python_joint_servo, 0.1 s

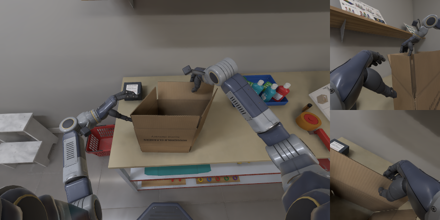R joints 32 52 -62 86 30 -71 40, 612 -123 321, 7 17 -98, 100 0 7, 21, tips 15 30 124, 21 65 125, 4 67 125, -12 65 121, -27 67 110. L joints 30 13 -7 77 94 -79 -59, 506 145 299, 21 -85 -48, -68 23 -70, 91, tips 15 6 125, 21 -99 125, 4 -100 125, -12 -100 122, -27 -98 105. Torso joints 821. Base. Head 1 53. Camera 107 1 823, 60 1 -80, 1 -100 0
right.servo_j([0.567, 0.916, -1.076, 1.506, 0.532, -1.239, 0.690])
right.gripper.move(0.021)
right.move_thumb(0.015, 0.030, 0.124)
right.move_index(0.021, 0.065, 0.125)
right.move_middle(0.004, 0.067, 0.125)
right.move_ring(-0.012, 0.065, 0.121)
right.move_little(-0.027, 0.067, 0.110)
left.servo_j([0.524, 0.222, -0.117, 1.347, 1.633, -1.372, -1.027])
left.gripper.move(0.091)
left.move_thumb(0.015, 0.006, 0.125)
left.move_index(0.021, -0.099, 0.125)
left.move_middle(0.004, -0.100, 0.125)
left.move_ring(-0.012, -0.100, 0.122)
left.move_little(-0.027, -0.098, 0.105)
torso.move(0.821)
base.move(0.000, 0.000, 0.000)
head.move(0.010, 0.931)

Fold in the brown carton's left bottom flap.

right.servo_j([0.573, 0.900, -1.083, 1.507, 0.523, -1.229, 0.685])
right.gripper.move(0.011)
right.move_thumb(0.015, 0.036, 0.122)
right.move_index(0.021, 0.061, 0.125)
right.move_middle(0.004, 0.065, 0.125)
right.move_ring(-0.013, 0.061, 0.121)
right.move_little(-0.027, 0.063, 0.110)
left.servo_j([0.519, 0.201, -0.080, 1.182, 1.845, -1.483, -1.235])
left.gripper.move(0.090)
left.move_index(0.021, -0.100, 0.126)
left.move_little(-0.028, -0.100, 0.105)
